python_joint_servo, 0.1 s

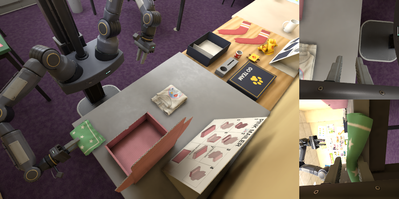R joints 69 83 54 58 -2 96 -32, 446 -328 16, 1 100 -4, 0 -4 -100, 30. L joints 13 7 13 114 0 59 -90, 370 180 211, 0 -37 -93, -100 0 0, 26. Torso joints 505. Base. Camera 889 -253 832, -39 39 -83, 69 73 2
right.servo_j([1.209, 1.454, 0.941, 1.021, -0.026, 1.674, -0.550])
right.gripper.move(0.030)
left.servo_j([0.221, 0.128, 0.227, 1.991, 0.006, 1.026, -1.573])
left.gripper.move(0.026)
torso.move(0.505)
base.move(0.000, 0.000, 0.000)

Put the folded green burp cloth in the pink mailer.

right.servo_j([1.208, 1.449, 0.941, 1.035, -0.026, 1.660, -0.548])
